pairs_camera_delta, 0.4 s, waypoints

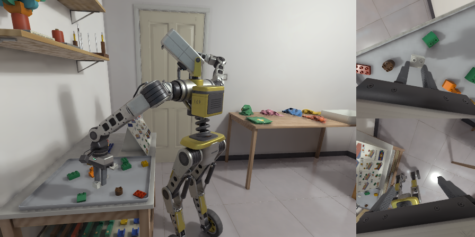R 53 -317 1388, -2 97 25, 75 -15 64, 110. L -333 267 733, -6 98 17, -88 -13 46, 30. Base. Camera 503, 1 -97 -25

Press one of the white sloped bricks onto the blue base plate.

R: position x=+0 y=+0 z=+0 | L: position x=-96 y=-58 z=+123 rotation rx=+0.1 ry=-10.3 rz=-2.7 grip=-30
